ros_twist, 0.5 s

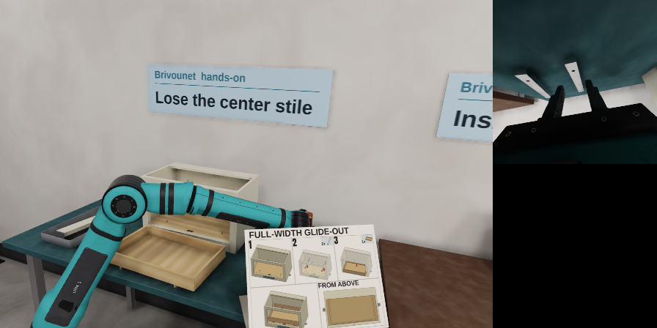R 510 -790 65, 67 -13 -73, 18 98 0, 40. Base. Camera -608 -729 687, 96 15 -26, 16 -99 4

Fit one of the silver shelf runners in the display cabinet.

twist: {linear: {x: 0.001, y: 0.000, z: -0.075}, angular: {x: 0.00, y: 0.00, z: 0.00}}
gripper: {position: 0.040}
cmd_vel: {linear: {x: 0.000, y: 0.000}, angular: {z: 0.000}}
